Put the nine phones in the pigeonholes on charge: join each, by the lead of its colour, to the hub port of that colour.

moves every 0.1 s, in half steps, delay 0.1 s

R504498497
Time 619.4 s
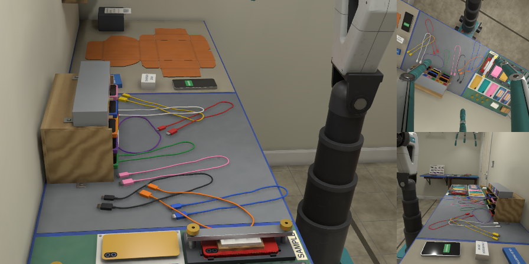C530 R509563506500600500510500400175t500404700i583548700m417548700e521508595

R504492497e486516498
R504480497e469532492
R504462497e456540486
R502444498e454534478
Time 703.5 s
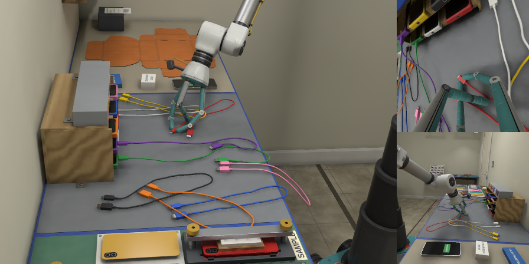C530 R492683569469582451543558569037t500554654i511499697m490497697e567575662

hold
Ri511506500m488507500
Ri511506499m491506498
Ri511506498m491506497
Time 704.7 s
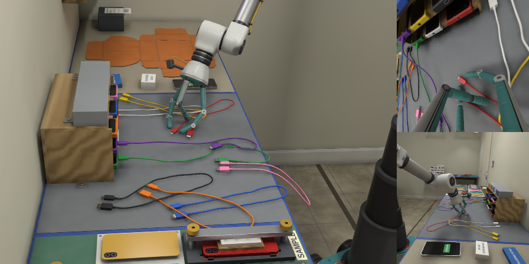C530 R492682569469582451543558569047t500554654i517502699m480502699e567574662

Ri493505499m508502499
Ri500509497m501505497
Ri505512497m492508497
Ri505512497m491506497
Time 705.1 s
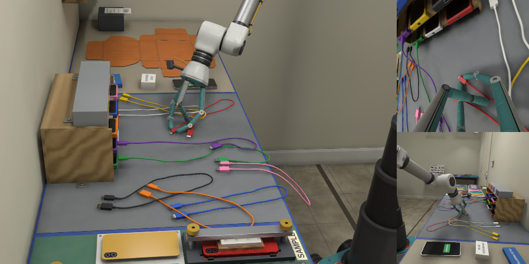C530 R492683568469581451543558569039t500554654i513501697m488500698e567575661

Ri510512500m487505499
Ri505499504m496499503
Ri501493504m500496504
Ri498488503m505495503e489488496
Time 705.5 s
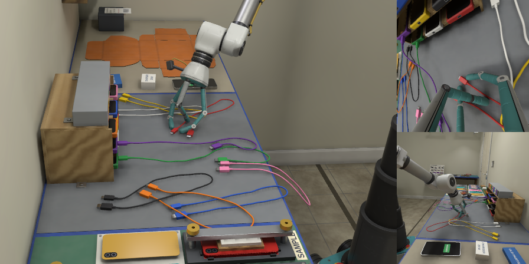C530 R492683568469582451543558569047t500554654i516506693m480502694e567575661

Ri500492503m504499504e483478492
Ri503500504m501505504e476470489
Ri503507501m496511504e476468489
Ri502508499m492517502e476470487
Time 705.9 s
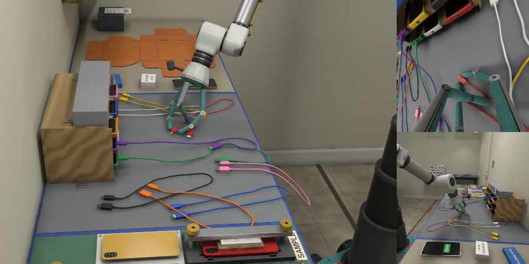C530 R492683568469582451543558569045t500554654i517496699m484497699e564571660

Ri503514497m495517499e478474487
Ri503515497m497517497e478472487
Ri504515498m495516498e480470489
Ri504512501m492513501
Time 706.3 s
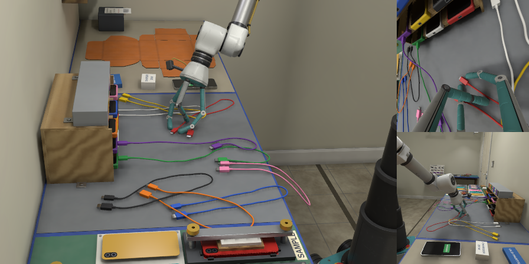C530 R492682567469581451543558569047t500554654i518507694m483506694e561567659

Ri503506505m489507505e480478485
Ri497496504m493497504
Ri494489503m497489503e479478483
Ri495487503m499486503
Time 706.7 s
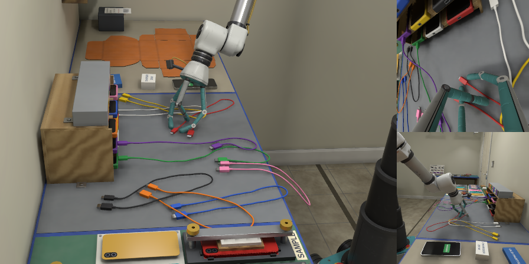C530 R492682569469582451543558569048t500554654i516507695m481506695e560564658

Ri498490503m501489503e481484483
Ri505499503m503497502
Ri510511501m503508500e486484488
Ri505515498m502515498
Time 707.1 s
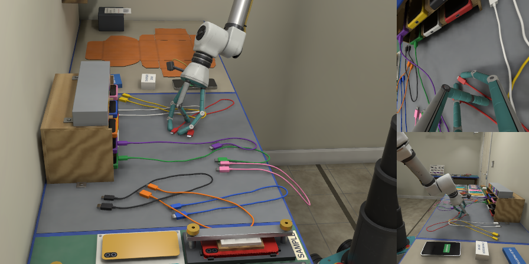C530 R492683568469582451543558569047t500554654i514494698m481492699e557561655

Ri501519497m500521497
Ri501521497m500520497
Ri504520500m496519499e493498491
Ri507515504m492513503
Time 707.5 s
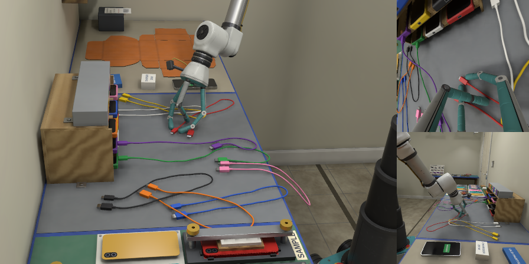C530 R492683568469581451543558569045t500554654i515507693m484506694e556560654

Ri504504505m490502505
Ri501492504m493489504
Ri500485503m495482503
Ri502484503m496481502
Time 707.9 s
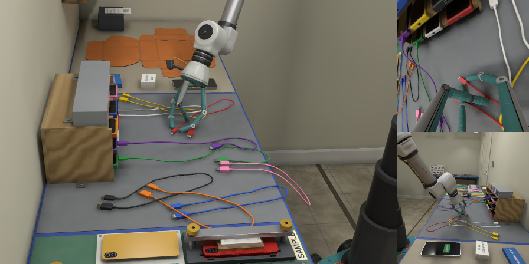C530 R492683569469582452543558569045t500554654i514506694m483505695e555559654

Ri505490503m498488502
Ri508502504m501506501e505514503
R504488497t500499501i503510501m502513500e507510507
R504480499i502520499m502512499e505502507
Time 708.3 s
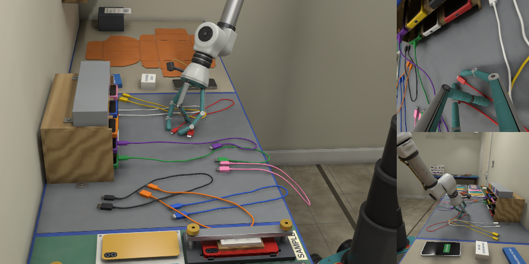C530 R493684568469582451544557569053t500554654i518491698m478489698e555559653

R504476499500496500500i500521497m502514499e505498507
R502478500502490500500i500521497m501506500e503504504
R497480496502484500500i500516498m499500500e486474488
R497488492502480500500i500501501e478478475
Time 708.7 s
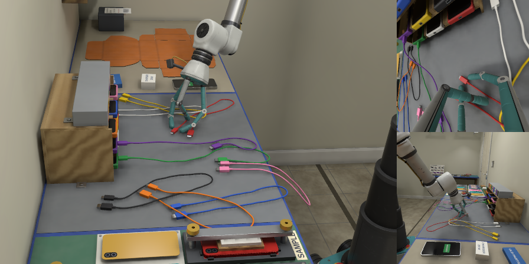C530 R492681568470582451542558570051t500553655i518514695m482506697e556558655

R497494492502480500500i499488504m501500501e501532494
Ri497485504m503502502e513542506
R505506503i497493503m503503502
R509522523m503503501
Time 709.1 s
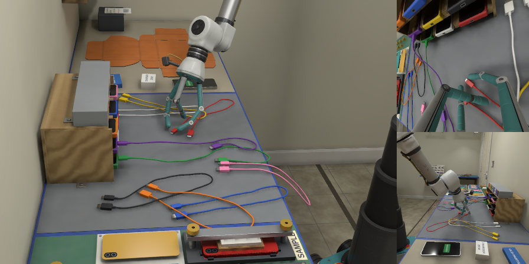C530 R491677563474579445534561572047t500553655i517507699m482506699e554558653

R507530531i499502501
R505526518
R505518503
R504514499i501503500m501503501
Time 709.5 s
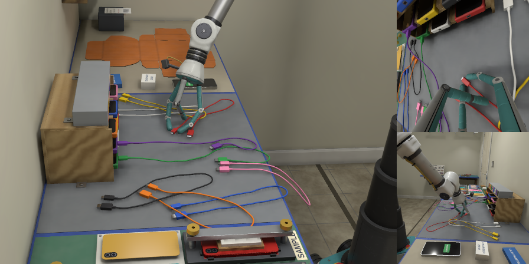C530 R491682567475582448535557574044t500553655i515506699m484506699e556562654

Ri501508501m502507502
Ri502512502m503511503
Ri502516503m503515504
Ri502520503m504518504
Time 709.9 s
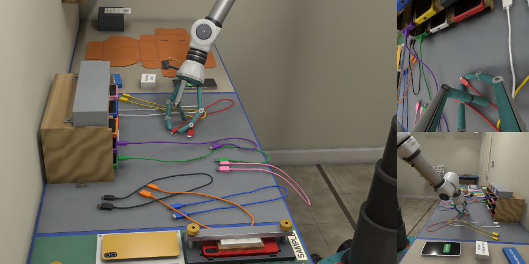C530 R492682567475582448535558574044t500553655i515505698m484505698e556563654

Ri501522503m503520504
R502510502
R505504503
R505498503
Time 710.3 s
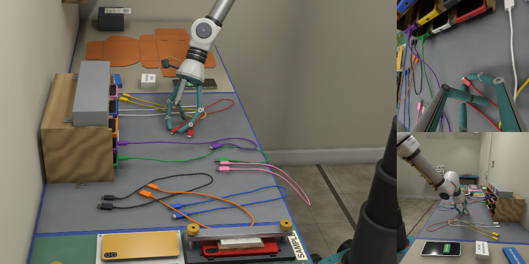C530 R491681566475581448535558574047t500553655i516511700m486510700e556563654

R507494505
R509492505i500493499m499496497
Ri502485497m495492496
R510496501i502480496m490487496
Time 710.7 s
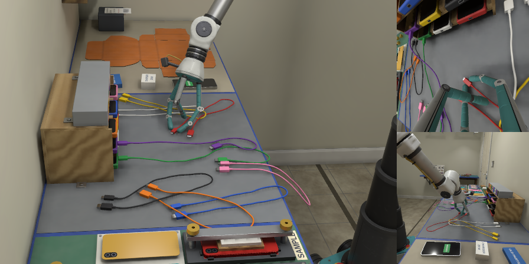C530 R492680567475582448535557574047t500553655i515512700m486512700e556561655

R508496497i500495499m499497499
R508500497i499506501m503503501
R506500497i499509502m505505502
Ri500506501
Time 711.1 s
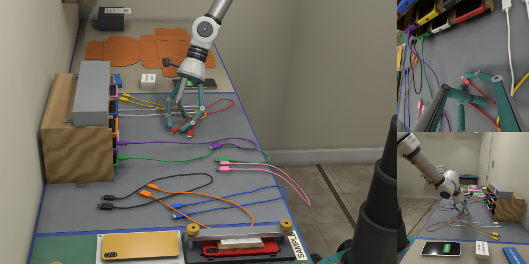C530 R492680567475582448535557574045t500553655i516503698m482506698e556561655

hold
hold
R504502497
R504508497
R502510498
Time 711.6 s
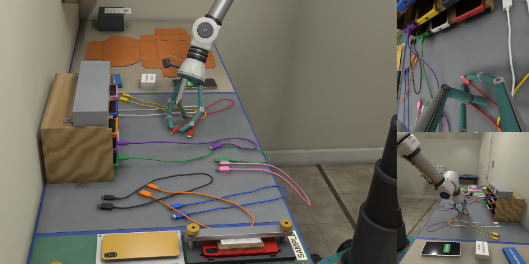C530 R492681567475582448535557574046t500553655i515509699m485509700e556562654

R502510498500498500500m500501500
Ri500502502m500503501
R501508496i500504502m500506501
Ri501507504m501509502
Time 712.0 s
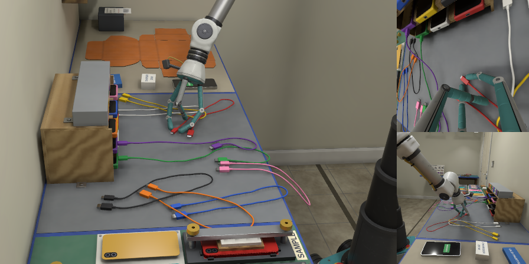C530 R492682567475582448535557574044t500553655i515507698m484506699e556563654

Ri502509504m502512502
Ri504511504m504513502
Ri506511504m505514502
hold
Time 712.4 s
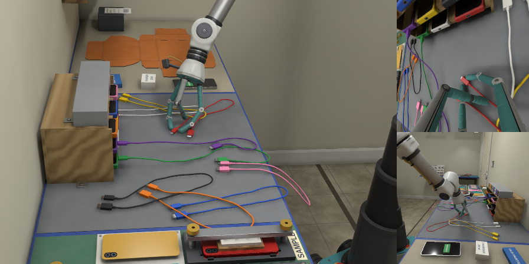C530 R492681567475582448535558574045t500553655i514508700m483508700e556563654

hold
Ri488492497m510494499
Ri479486491m522487491
Rm520489492
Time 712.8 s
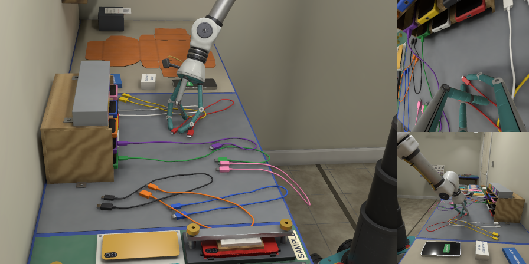C530 R492681567475582448535558574044t500553655i514508700m485508700e556563654

Ri485497494m514499495
Ri484498495
hold
Ri483496494m514502497
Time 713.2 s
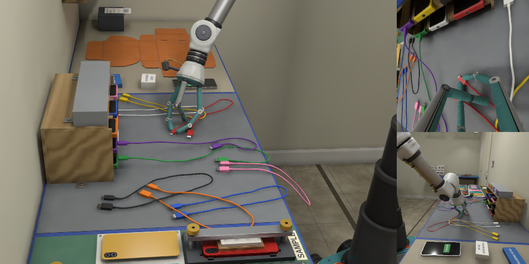C530 R492683567476582448535557574036t500553655i510499697m489499698e556563654

Ri483495494
Ri483494493m513502497
hold
hold
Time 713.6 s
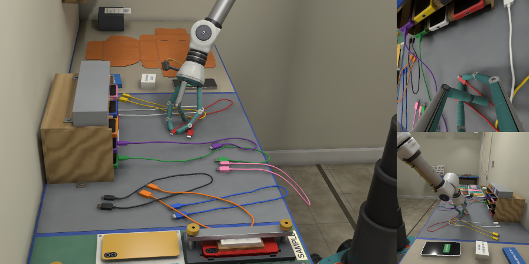C530 R492683567476582448534557574036t500553655i510497697m489499698e556563654

hold
hold
R504496497500504500500
R504490497500508500500
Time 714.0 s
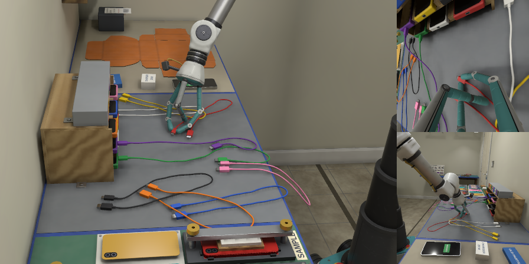C530 R492683567476582448534557574036t500553655i509495696m489500698e556563654

R501486496500512500500
R501480496500514500500
R502480498500514500500
R500480498500512502500i486499495m513495495
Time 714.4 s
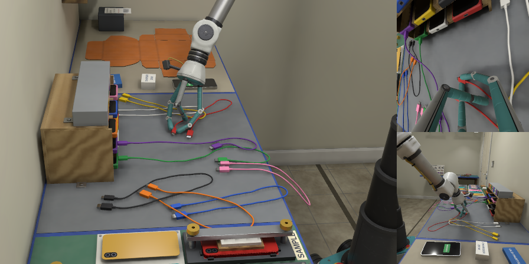C530 R492681567473582449539558572035t500553655i503491694m491506699e555561654

Ri493497497m508495497
R504490497502506500500i496498498
R504492497
hold
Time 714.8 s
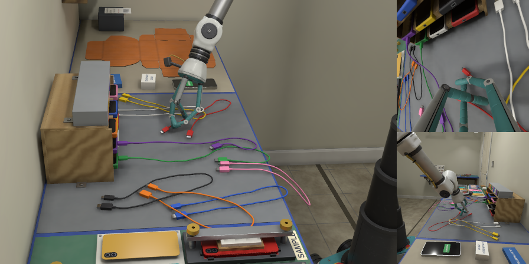C530 R491680567470582451542558570034t500553655i491489689m503501694e554558653

R504494497500500500500
Rm501499499
hold
hold
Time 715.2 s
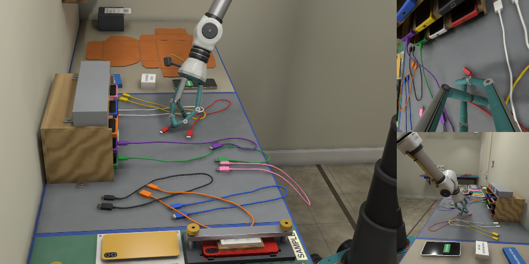C530 R491680567470582451542557570034t500553655i491489689m504500694e554558653

hold
hold
Ri504508504m491503506
Ri519517510m481508505
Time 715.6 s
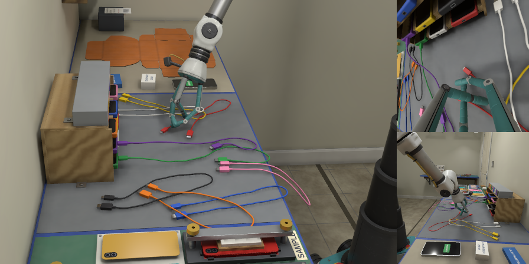C530 R491680567470582451542557570034t500553655i491489688m504500694e554558653

Rm483507504
Ri518513506
hold
Ri505503501
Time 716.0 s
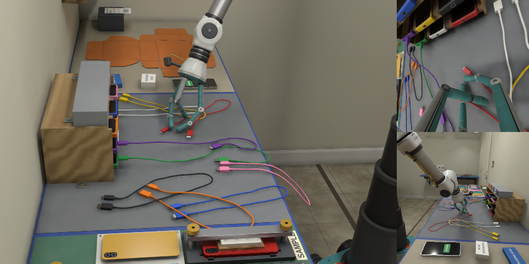C530 R491680567470582451542557570043t500553655i512507699m485509700e554558653

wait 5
R504492497
hold
hold
hold
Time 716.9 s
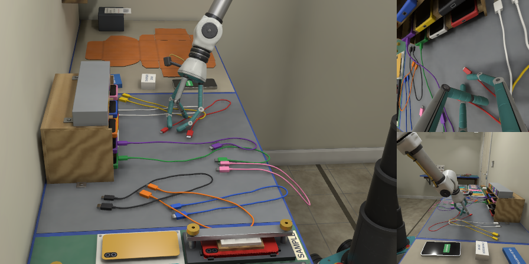C530 R491679567470582451542557570045t500553655i515509699m485509700e554558653

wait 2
Re509514509
Re514522512
Re518530515
Re521532517
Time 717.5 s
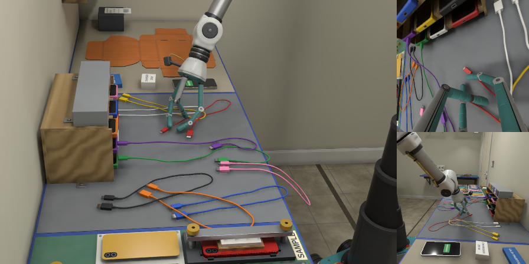C530 R491679567470582451542558570045t500553655i515509699m485509700e555559654

Re520534515
Re520534515
Re522536515
Re522534515
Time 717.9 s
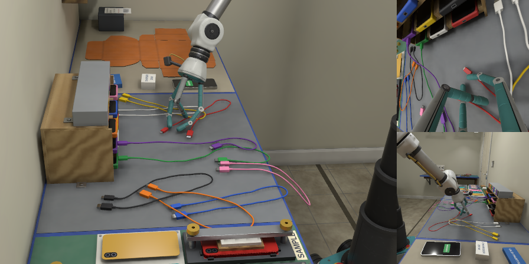C530 R491679567470582451542557570045t500553655i515509699m485509700e557563656

Re522536513
Re522538511
Re524536513
Re524538511
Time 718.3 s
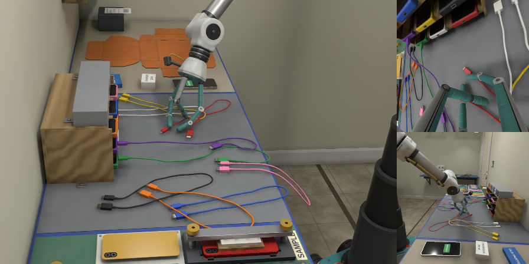C530 R491679567471582451542557570045t500553655i515509699m485509700e560567658

Re524540509
Re525542508
R504496497e527544508
R504496497e525540506
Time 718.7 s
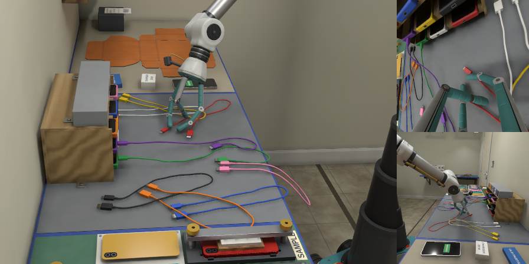C530 R491679567471582451542557570045t500553655i515509699m485509700e565574659

hold
hold
hold
hold
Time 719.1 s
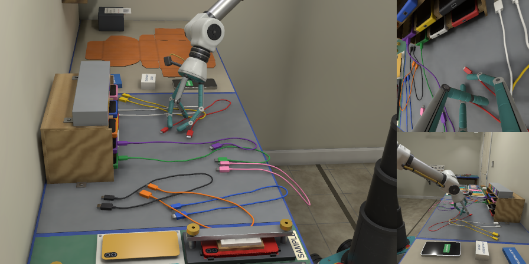C530 R491679567471582451542557570045t500553655i515509699m485509700e567577660

hold
R502496498
R492492497500502500500
R477488495500504500500
R462486491500508500500
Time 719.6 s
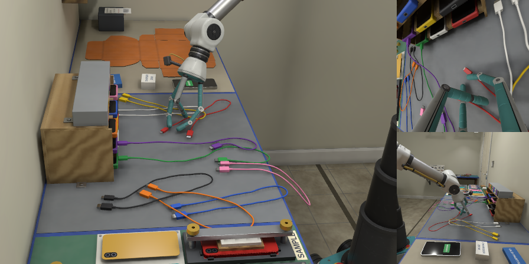C530 R490679567470582451543557570045t500553655i515509699m485509700e566578660

R456488490500508500500
R464498491500508500500
R479510497
R496516503
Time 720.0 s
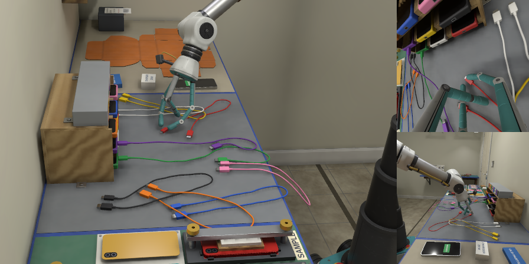C530 R484678566469582452546557568045t500553655i515509699m485509700e565580657

R505518507
R512512510
R512504512
R509500507
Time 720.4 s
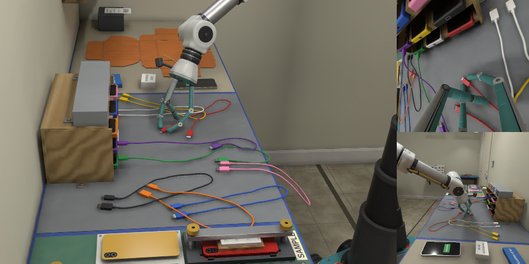C530 R484681568468582452546557568045t500553655i515509699m485508700e565580657

R504498499
R501502494
R501506492
R501506494m499501500
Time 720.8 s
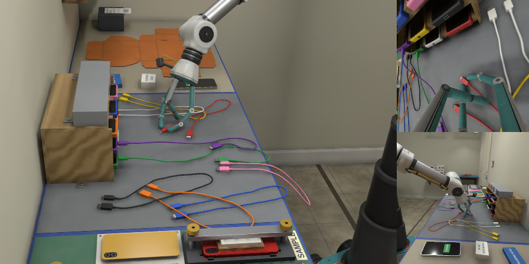C530 R484681568468582452546557568045t500553655i515508699m485508699e565580657

R501508496i501501501m498502500
Ri502502502m497503501
Ri503503503m497504502
Ri504505503m497506502
Ri505507503m496506503
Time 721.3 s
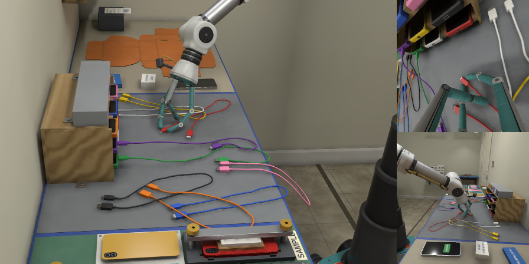C530 R484681568468582452546558568045t500553655i515507700m485509699e565581656

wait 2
Ri488494498m512493499
Ri477489491m521487491
Ri479490491m519489491
Ri484498494m516498494
